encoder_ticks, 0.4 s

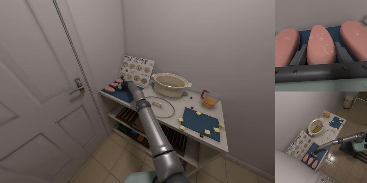R joints -10 80 8 24 60 36 99, 895 305 27, 59 70 -41, 77 -64 0, 64. Torso joints 440. Base. Head -5 38. Camera 19 143 614, 78 -7 -62, -9 -100 0
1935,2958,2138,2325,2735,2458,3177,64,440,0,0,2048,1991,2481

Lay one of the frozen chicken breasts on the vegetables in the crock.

1983,2887,2175,2459,2740,2517,3072,54,440,0,0,2048,1992,2480
